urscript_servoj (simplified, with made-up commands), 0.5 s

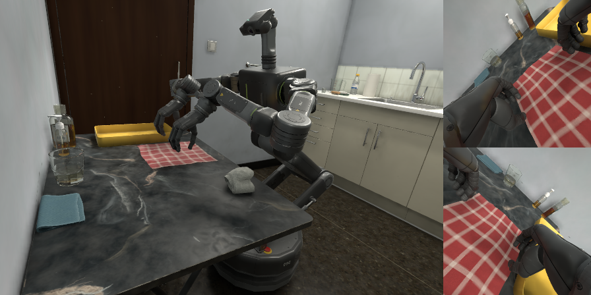R joints 89 37 -78 121 47 -88 74, 499 -83 815, 0 0 -100, 99 12 0, 32, tips 15 23 124, 21 70 125, 4 70 125, -13 71 122, -28 73 109. L joints 83 40 -71 121 47 -88 66, 503 106 814, 0 0 -100, -99 15 0, 32, tips 15 -23 124, 21 -70 125, 4 -70 125, -12 -71 122, -28 -73 110. Torso joints 157. Base. Camera 805 872 1103, -49 -81 -33, -87 49 8
right: servoj([1.5559, 0.6475, -1.3698, 2.1154, 0.8250, -1.5400, 1.2839])
right: rq_move(171)
right: set_thumb([0.015, 0.023, 0.124])
right: set_index([0.021, 0.070, 0.125])
right: set_middle([0.004, 0.070, 0.125])
right: set_ring([-0.013, 0.071, 0.122])
right: set_little([-0.028, 0.073, 0.109])
left: servoj([1.4501, 0.7053, -1.2388, 2.1186, 0.8219, -1.5377, 1.1481])
left: rq_move(170)
left: set_thumb([0.015, -0.023, 0.124])
left: set_index([0.021, -0.070, 0.125])
left: set_middle([0.004, -0.070, 0.125])
left: set_ring([-0.012, -0.071, 0.122])
left: set_little([-0.028, -0.073, 0.110])
set_torso([0.157])
set_base([0.000, 0.000, 0.0000])

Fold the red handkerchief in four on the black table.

right: servoj([1.4601, 0.6541, -1.4218, 2.0937, 0.7096, -1.4647, 1.2864])
right: rq_move(172)
right: set_ring([-0.013, 0.072, 0.122])
left: servoj([1.3528, 0.7101, -1.2890, 2.1082, 0.7013, -1.4727, 1.1740])
